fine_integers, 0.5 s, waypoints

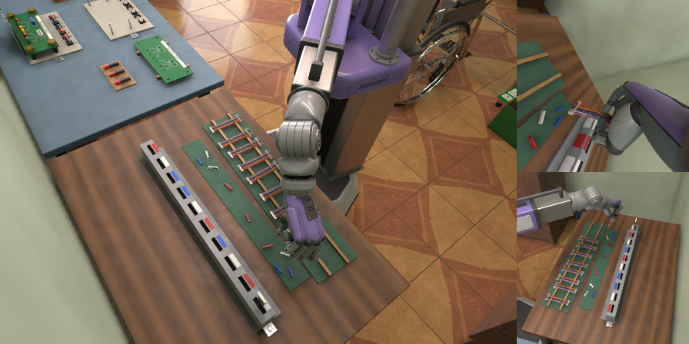R 489 581 930, 46 9 -88, -20 98 -1, 0, tips 18 34 104, 19 62 104, 7 34 81, -8 30 73, -18 32 66. Base. Camera 707 788 1593, -30 -50 -81, -90 43 7
48860,58062,92982,-2715,26385,540,0,1754,3364,10360,1869,6174,10408,655,3418,8136,-814,3046,7332,-1761,3159,6585,0,0,0

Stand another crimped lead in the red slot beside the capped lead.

58915,58381,92370,-2474,20096,1379,0,1721,3433,10297,1889,6027,10336,648,3408,8115,-839,3016,7317,-1694,3176,6621,13,-1,0
